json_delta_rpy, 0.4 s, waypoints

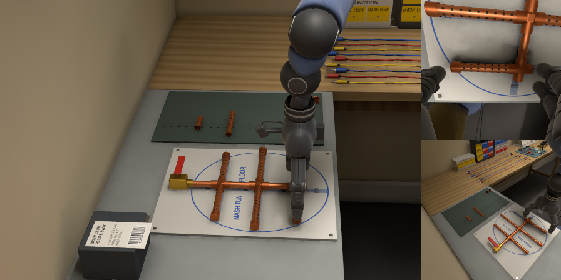R 564 58 60, 4 -6 -100, 48 -87 7, 133, tips 0 -79 177, 15 75 179, -15 77 179. Base. Camera -18 1129 913, 51 -68 -52, -82 -58 -5

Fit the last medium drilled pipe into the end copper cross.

{"arm": {"position": {"x": 4.3, "y": -2.6, "z": 1.2}, "rotation": {"roll": -0.1, "pitch": 0.1, "yaw": -0.2}, "grip": 0.88, "thumb": {"thumb_x": 0.0, "thumb_y": 1.2, "thumb_z": -0.8}, "index": {"index_x": 0.0, "index_y": 0.9, "index_z": -0.9}, "middle": {"middle_x": 0.0, "middle_y": -0.8, "middle_z": -0.8}}}
